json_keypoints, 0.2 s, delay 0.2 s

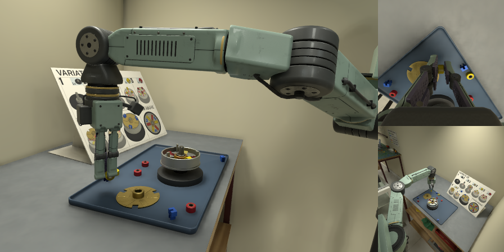R 673 457 65, 0 0 -100, 94 -35 0, 13. Base. Camera 263 764 273, 53 -82 -22, -83 -55 5
{"arm": {"points": [672.1, 456.6, 185.4, 657.2, 462.9, 65.3, 688.0, 451.4, 65.4]}, "base": [0.0, 0.0, 0.000]}

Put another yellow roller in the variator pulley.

{"arm": {"points": [645.1, 373.6, 241.7, 631.7, 381.1, 121.8, 659.6, 379.2, 121.9]}}
